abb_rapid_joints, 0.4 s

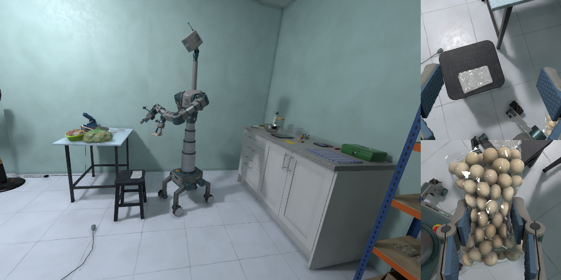R joints -29 27 -4 138 -155 72 -7, 296 -216 108, 46 26 -85, 49 -87 0, 41. L joints 61 13 -77 105 33 -71 -135, 482 -133 258, 50 -46 -73, -68 -74 0, 96. Torso joints 413. Base. Camera 1068 1633 584, -62 -74 -25, -78 62 9
T_ROB_R: MoveAbsJ [-28.7,26.6,-4.2,138.4,-155.1,71.5,-6.7], vmax, fine, tool0;
T_ROB_R: g_MoveTo 40.9;
T_ROB_L: MoveAbsJ [60.7,12.6,-76.8,105.5,32.6,-71.3,-134.7], vmax, fine, tool0;
T_ROB_L: g_MoveTo 96.0;
Set_torso [412.5];
Set_base [0.0,0.0,0.0];

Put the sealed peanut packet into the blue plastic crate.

T_ROB_R: MoveAbsJ [-29.1,26.9,-3.7,138.4,-154.4,71.0,-6.9], vmax, fine, tool0;
T_ROB_L: MoveAbsJ [60.8,12.1,-77.0,105.2,32.3,-71.6,-134.5], vmax, fine, tool0;
Set_base [-11.0,78.8,11.8];
